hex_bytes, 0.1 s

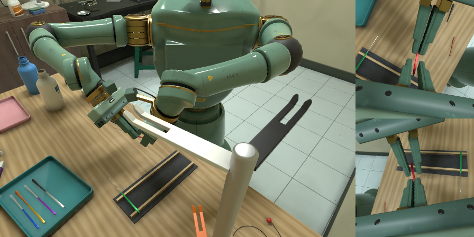R -118 436 447, 63 71 -30, -43 0 -90, 3. L -84 442 430, -40 89 19, 43 0 90, 14. Camera 534, 0 65 76, 100 0 0

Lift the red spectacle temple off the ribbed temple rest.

800800800800800800FFF80280080780380B801FFF
